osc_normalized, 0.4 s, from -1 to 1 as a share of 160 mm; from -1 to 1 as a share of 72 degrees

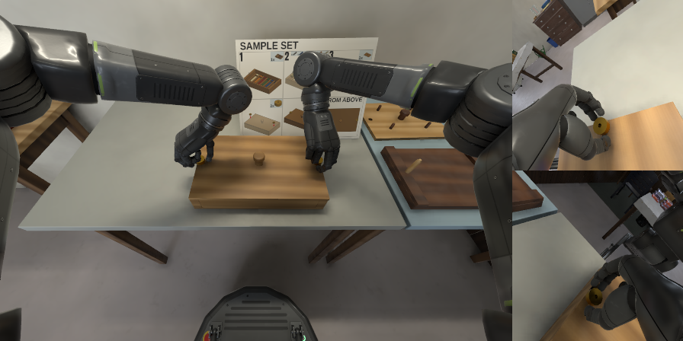R 496 -171 76, 0 0 -100, -97 -26 0, 32, tips 15 23 125, 23 70 126, 6 70 126, -10 40 66, -21 39 59. L 497 155 76, 0 0 -100, 26 -97 0, 32, tips 15 -23 124, 24 -70 125, 6 -70 125, -10 -40 66, -22 -39 60. Base. Head 0 43. Camera 160 -1 471, 60 0 -80, 0 -100 0

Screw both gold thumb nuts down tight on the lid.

[0.003, 0.001, -0.001, 0.002, 0.003, -0.019, 0.59, 0.000, 0.037, 0.000, 0.000, -0.046, 0.000, 0.000, -0.041, 0.000, 0.000, 0.000, 0.000, 0.000, 0.000, 0.000, 0.001, -0.001, 0.004, 0.001, 0.001, -0.021, 0.54, 0.002, -0.030, 0.000, -0.001, 0.024, 0.000, 0.000, 0.036, 0.000, 0.000, 0.000, 0.000, 0.000, 0.000, 0.000, 0.000, 0.000, 0.000, 0.000, 0.000]
